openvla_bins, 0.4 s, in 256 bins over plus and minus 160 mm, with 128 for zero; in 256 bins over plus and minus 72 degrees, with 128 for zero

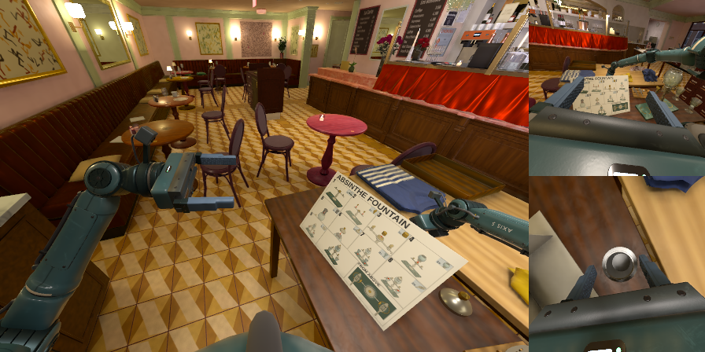R 552 201 679, -3 50 87, 100 -4 5, 76. L -70 5 356, 99 0 12, 9 67 -74, 110. Base. Head 0 36. Camera 1439, 0 -81 -59

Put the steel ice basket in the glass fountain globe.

129 140 141 128 128 128 175 128 128 128 128 128 128 255 128 128 128 128 128
